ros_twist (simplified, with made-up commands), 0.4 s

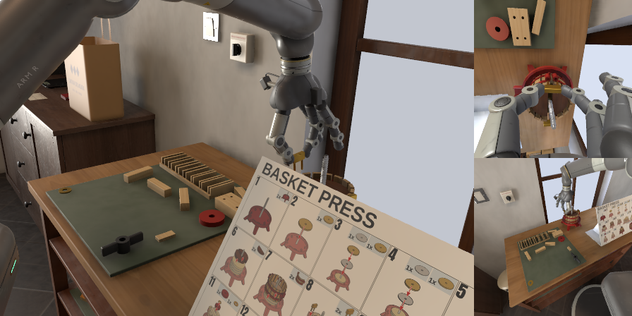R 703 280 989, 13 4 -99, 93 35 14, 28, tips 0 -27 175, 30 94 176, 0 24 178, -30 95 176. Base. Camera 345 -508 1316, 25 89 -38, 97 -26 3

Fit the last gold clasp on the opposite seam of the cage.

twist: {linear: {x: -0.015, y: -0.005, z: -0.028}, angular: {x: 0.08, y: -0.28, z: 0.00}}
gripper: {position: 0.013}
thumb: {thumb_x: 0.000, thumb_y: 0.000, thumb_z: 0.000}
index: {index_x: 0.000, index_y: 0.000, index_z: 0.000}
middle: {middle_x: 0.000, middle_y: 0.000, middle_z: 0.000}
ring: {ring_x: 0.000, ring_y: 0.000, ring_z: 0.000}
cmd_vel: {linear: {x: 0.000, y: 0.000}, angular: {z: 0.000}}
